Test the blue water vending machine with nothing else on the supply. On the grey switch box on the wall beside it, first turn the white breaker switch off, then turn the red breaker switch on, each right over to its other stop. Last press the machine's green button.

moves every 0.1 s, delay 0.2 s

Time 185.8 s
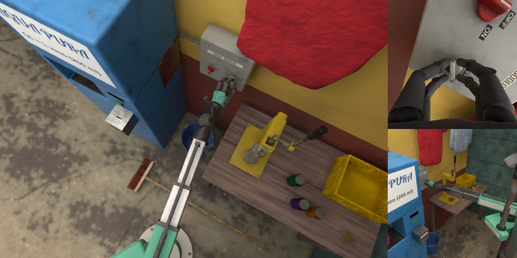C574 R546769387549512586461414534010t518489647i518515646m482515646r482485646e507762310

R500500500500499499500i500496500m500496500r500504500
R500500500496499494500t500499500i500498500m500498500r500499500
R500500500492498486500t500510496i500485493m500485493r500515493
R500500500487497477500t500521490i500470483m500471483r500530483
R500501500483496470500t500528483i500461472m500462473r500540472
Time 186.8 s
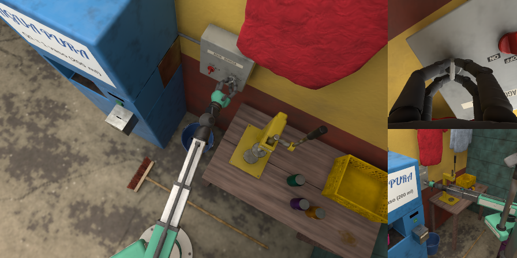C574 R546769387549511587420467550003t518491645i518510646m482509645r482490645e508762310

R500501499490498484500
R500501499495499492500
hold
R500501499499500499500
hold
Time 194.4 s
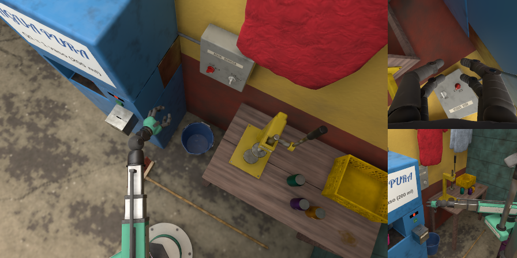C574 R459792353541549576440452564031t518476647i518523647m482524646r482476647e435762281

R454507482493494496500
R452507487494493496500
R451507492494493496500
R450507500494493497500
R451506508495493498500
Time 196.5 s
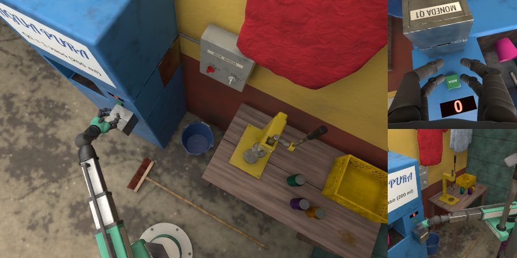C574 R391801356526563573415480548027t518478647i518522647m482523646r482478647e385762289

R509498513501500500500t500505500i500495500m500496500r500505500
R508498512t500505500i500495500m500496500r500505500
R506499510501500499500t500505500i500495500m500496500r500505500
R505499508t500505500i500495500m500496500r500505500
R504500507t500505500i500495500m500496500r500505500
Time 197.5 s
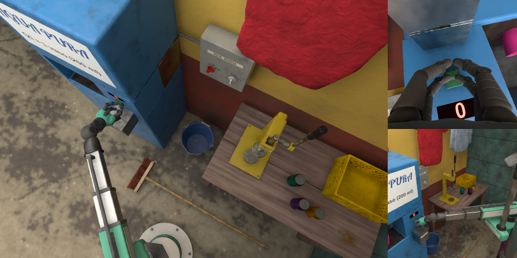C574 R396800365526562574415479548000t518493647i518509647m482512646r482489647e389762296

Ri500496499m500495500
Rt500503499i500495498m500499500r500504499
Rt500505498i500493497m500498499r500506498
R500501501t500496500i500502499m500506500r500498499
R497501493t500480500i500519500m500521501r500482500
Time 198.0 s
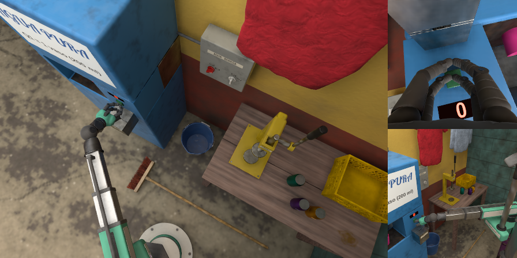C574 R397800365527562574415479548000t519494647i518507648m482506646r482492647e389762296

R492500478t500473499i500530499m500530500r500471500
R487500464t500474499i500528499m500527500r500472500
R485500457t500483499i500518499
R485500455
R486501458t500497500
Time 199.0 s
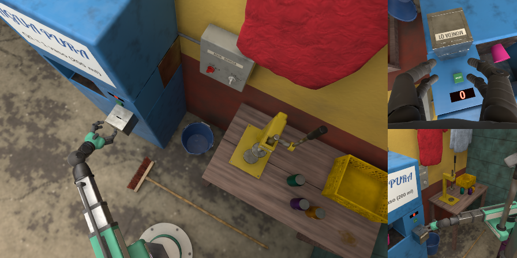C574 R386800335526562574414479547059t519462647i518538647m482538647r482462647e382762268

R500500500
hold
hold
hold
hold
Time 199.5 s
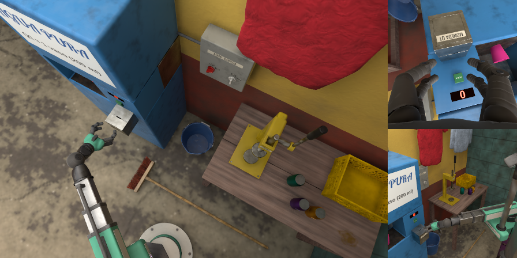C574 R386800333526562574414479547059t519462647i518538647m482538647r482462647e381762266

hold
hold
hold
hold
hold
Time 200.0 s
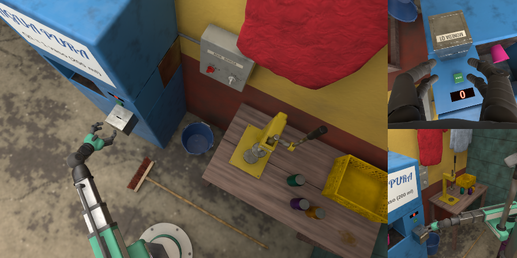C574 R386800333526562574414479547059t519462647i518538647m482538647r482462647e381762266

done
